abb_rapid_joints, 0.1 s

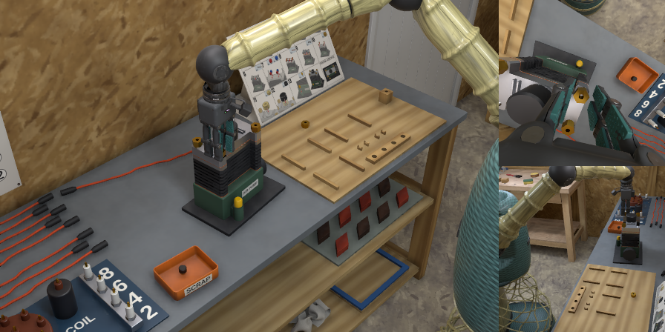R joints 134 3 48 79 -37 -72 57, 783 118 241, 0 0 -100, 12 99 0, 34. Torso joints 503. Camera 92 1217 1197, 38 -69 -62, -88 -48 -1
MoveAbsJ [133.7,3.0,48.4,78.6,-36.6,-72.2,56.5], vmax, fine, tool0;
g_MoveTo 34.0;
Set_torso [502.9];

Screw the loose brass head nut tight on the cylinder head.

MoveAbsJ [130.7,5.5,53.7,78.8,-42.4,-74.7,32.5], vmax, fine, tool0;
